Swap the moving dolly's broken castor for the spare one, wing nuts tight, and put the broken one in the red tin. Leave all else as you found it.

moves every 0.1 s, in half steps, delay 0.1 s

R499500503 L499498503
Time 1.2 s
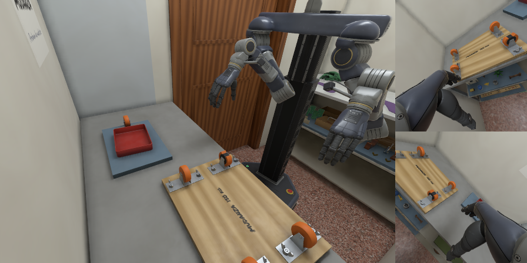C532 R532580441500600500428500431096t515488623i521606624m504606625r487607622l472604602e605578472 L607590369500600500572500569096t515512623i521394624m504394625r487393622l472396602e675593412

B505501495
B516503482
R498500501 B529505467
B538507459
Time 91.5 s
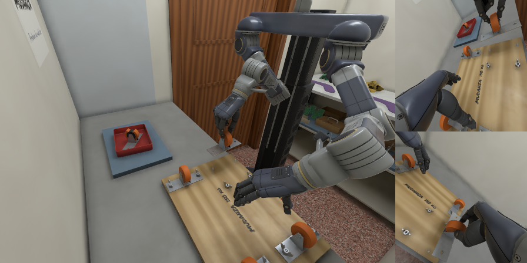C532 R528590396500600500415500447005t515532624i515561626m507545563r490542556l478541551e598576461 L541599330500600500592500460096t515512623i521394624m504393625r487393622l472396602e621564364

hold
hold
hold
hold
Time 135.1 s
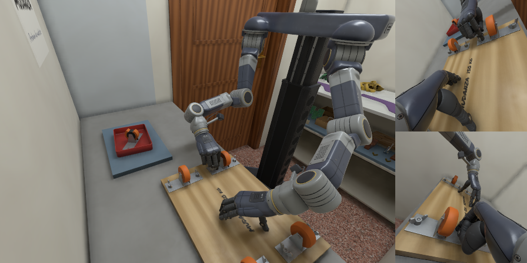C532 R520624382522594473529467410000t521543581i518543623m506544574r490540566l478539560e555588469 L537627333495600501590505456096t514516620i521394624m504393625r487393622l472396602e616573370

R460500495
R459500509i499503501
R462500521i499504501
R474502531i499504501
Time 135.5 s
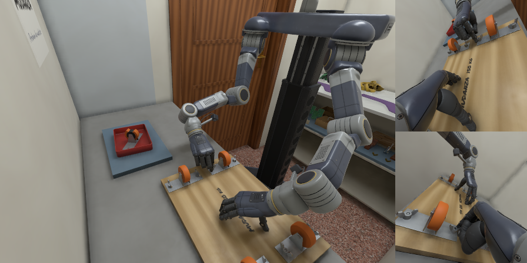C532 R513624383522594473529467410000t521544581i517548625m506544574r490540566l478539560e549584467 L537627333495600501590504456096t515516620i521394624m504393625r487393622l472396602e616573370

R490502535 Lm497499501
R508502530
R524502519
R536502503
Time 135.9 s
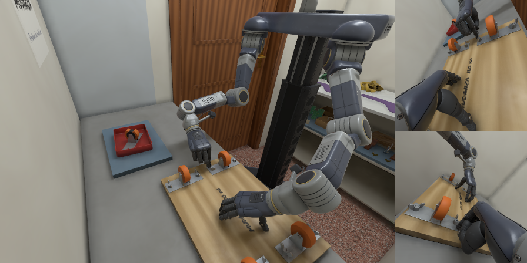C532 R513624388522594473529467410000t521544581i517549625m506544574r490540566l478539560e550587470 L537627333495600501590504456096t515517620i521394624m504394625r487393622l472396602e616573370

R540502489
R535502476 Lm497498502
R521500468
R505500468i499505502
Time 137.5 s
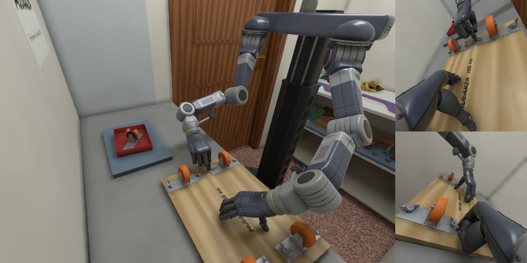C532 R512624384522594473529467410000t521544581i517550625m506544574r490540566l478539560e548585468 L537627333495600501590505456096t515516620i521394624m504393625r487393622l472396602e616573370

R499502503i500496499
R496500509 Lm497499501
R495500516
R504502520i501496499
R518502520i500497499
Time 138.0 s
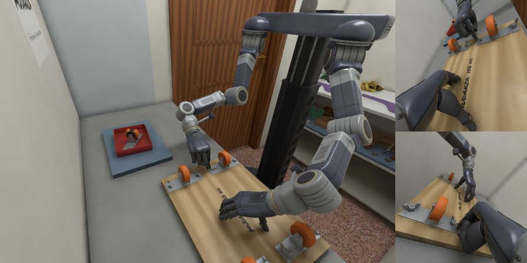C532 R511624386522594473529467410000t521544581i517548625m506544574r490540566l478539560e549586469 L537627333495600501590505456096t515517620i521394624m504393625r487393622l472396602e616573370

R528502510
R535502497e529510502
R535502485
R529502475i500501500
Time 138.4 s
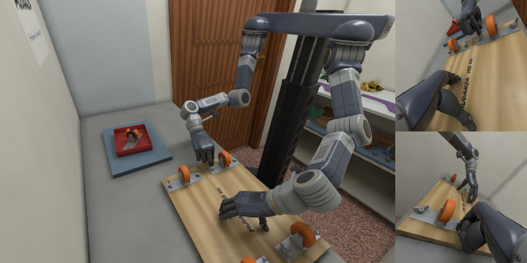C532 R517624388522594473529467410000t521544581i518544623m506544574r490540566l478539560e555589471 L537627333495600501590505456096t515517620i521394624m504394625r487393622l472396602e616573370

R515500469
R500500468i500502501
R484500472
R470500483i499503501 Lt500499500
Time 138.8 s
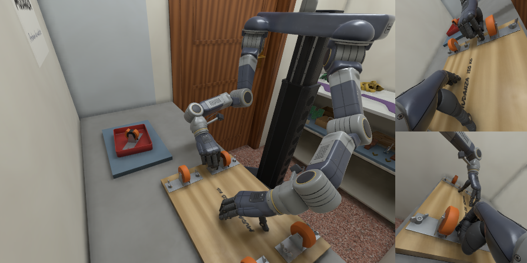C532 R520625383522594473529467410000t521543581i518543623m506544574r490540566l478539560e555587469 L537627333495600501590505456096t514517620i521394624m504394625r487393622l472396602e615573370

R462500498i499504501
R460500511i499504501
R463500520i499504501 Lt500501500
R473502529i499503501 Lt500501500
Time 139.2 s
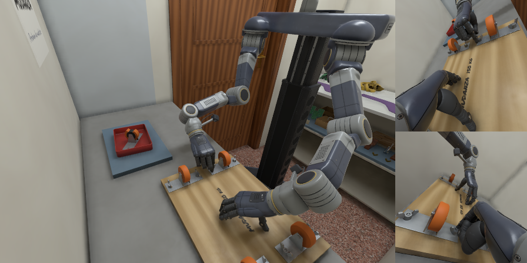C532 R513624382522594473529467410000t521544581i517547624m506544574r490540566l478539560e548584467 L537627333495600501590505456096t515516620i521394624m504393625r487393622l472396602e616572370

R491502533i499503501
R506502531i499503501
R522502520i499500500
R533502507
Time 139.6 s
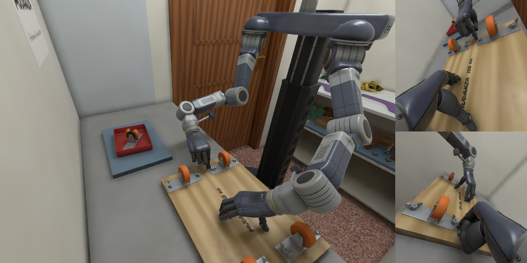C532 R512625388522594473529467410000t521544581i517552626m506544574r490540566l478539560e550587469 L537627333495600501590505456096t515517620i521394624m504394625r487393622l472396602e616572370

R537502493i500498499
R538502481i500498499
R527502471 Lm498499502
R514500467i499501500
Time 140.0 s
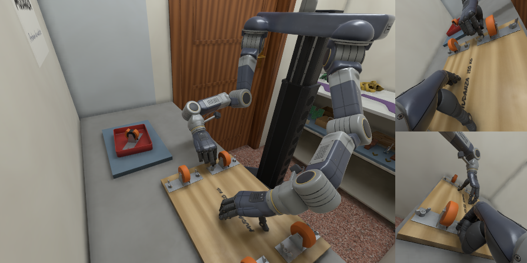C532 R519625387522594473529467410000t521544581i518545623m506544574r490540566l478539560e555590471 L537627333495600501590505456096t515517620i521394624m504394625r487393622l472396602e616573370

R497500470i499502501 Lm498499502
R482502476 Lm498499502
R472502486
R469500497i499503501
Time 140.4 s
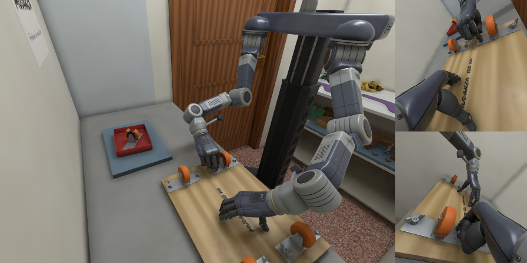C532 R519625381522594473529467410000t521544581i518544623m506544574r490540566l478539560e553586468 L537627333495600501590505456096t515517620i521394624m504393625r487393622l472396602e615572370

R473500506i499503501
R480500509i499502501
R482500508i499501500 Lt499500500
R484502509i499501500
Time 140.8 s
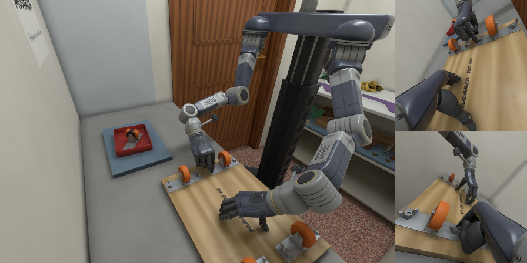C532 R515625382522594473529467410000t521544581i517550625m506544574r490540566l478539560e549584467 L537627333495600501590505456096t515516620i521394624m504393625r487393622l472396602e616572370

R489502513i500499500
R490504519
R489504522i500497499
R491502521i500496499
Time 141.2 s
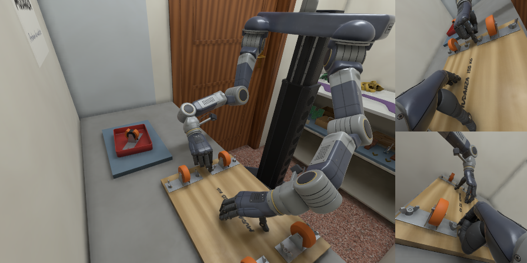C532 R513625384522594473529467410000t521544581i516557627m506544574r490540566l478539560e549585468 L537627333495600501590505456096t515516621i521394624m504393625r487393622l472396602e616572370

R491504521i501492498 Lm497500501
R491504521i502488497
R489504522i502484496
R491504521i503480495
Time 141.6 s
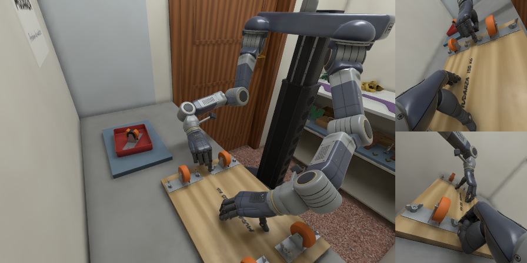C532 R513625386522594473529467410000t521544581i515565628m506544574r490540566l478539560e550586469 L537627333495600501590505456096t515516620i521394624m504393625r487393622l472396602e616573370

Ri503477494
R493504516i504474494 Lm496501502
Ri504472493
Ri505470492
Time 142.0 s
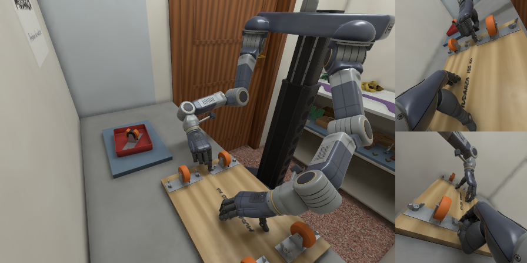C532 R512625387522594473529467410000t521544581i514567628m506544574r490540566l478539560e550587470 L537627333495600501590505456096t515516620i521394624m504393625r487393622l472396602e616573370

Ri505468491
Ri505468490
Ri503467489
R494510522i497467488 Lt498500500
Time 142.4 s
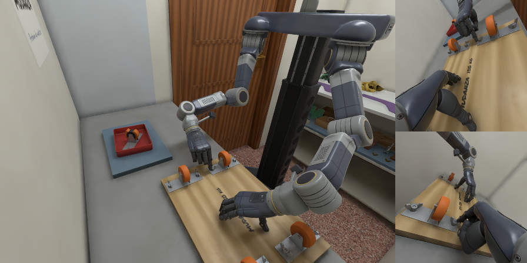C532 R512624386522593472529466410000t521544581i523564629m506544574r490540566l478539560e550587470 L537627333495600501590505456096t515517620i521394624m504393625r487393622l472396602e616573370

R488510523i500465487
Ri505462486 Lm497502502
Ri506462486
hold
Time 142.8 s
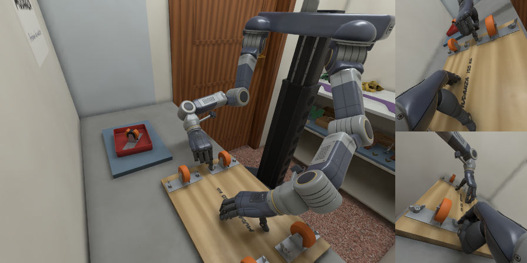C532 R513624387523593472530466411000t521544581i516564628m506544574r490540566l478539560e550587470 L537627333495600501590505456096t514516621i521394624m504392625r487393622l472396602e615572370

hold
R485510497 Lm497503502
R488506475
R486496471i508467486
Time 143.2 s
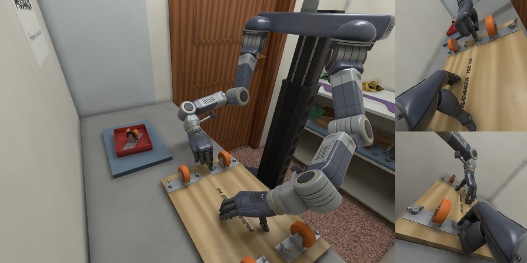C532 R514624383523593473530466411000t521544581i517550625m506544574r490540566l478539560e549585468 L537627333495600501590505456096t514517620i521394624m504393625r487393622l472396602e615572370

R486480478503504501500i507474487e496480480 L502524503
R493446499503508501500i506478488e516496487 L502502503t500499500
R504420520505512502500i506481489 L504472503e507484487
R524416539509520504500i500498499 L503434501t501497502
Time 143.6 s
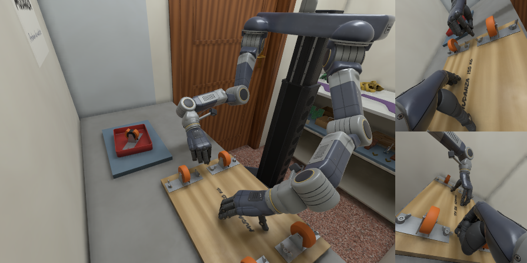C532 R512614383520594474525469408000t521542581i520535619m506544574r490540566l478539560e551584466 L536625333498600501590502456096t514516620i521394624m501395627r487393622l472396602e616572369

R537418555513528502500i499506503 L504402503498498497500t501496503m502499499
R548426565513530502500i499507503 L514392508
R552438569514532504500i499506503 L525396516499498498500m503498498
R553444571515532503500 L541410525
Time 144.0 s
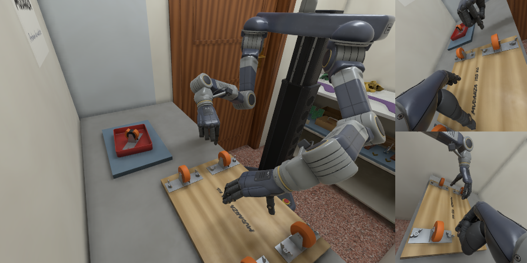C532 R521598395512597479504478402000t521543581i518543623m506544574r490540566l478539560e563592472 L540603334499600500590500457096t515512623i521394624m503394626r487393622l472396602e621568365

R552446569514530501500i499502501 L555424533e549498493
R547452563513528502500 L556440535e548502496
R541460553513524502500i499502501 L549456530e537504500
R525476532507514501500i500503501 L530476520
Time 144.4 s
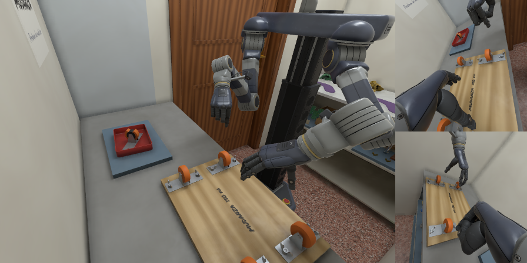C532 R531587409506599485483487402000t521544581i518545624m506544574r490540566l478539560e569596476 L551589340500600499591500458096t515512623i521394624m504393625r487393622l472396602e632568365

hold
hold
hold
hold
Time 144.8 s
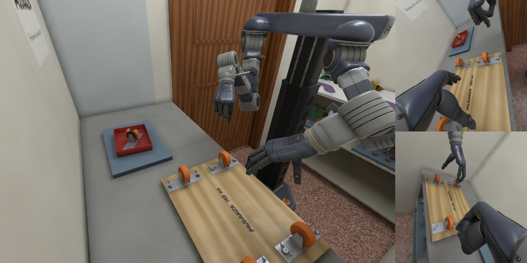C532 R531586410506599486481488403000t521544581i518546624m506544574r490540566l478539560e569595477 L552588341500600500591500458096t515512623i521394624m504393625r487393622l472396602e632568365

hold
R503498505
R504496507
R506498506 L500498504
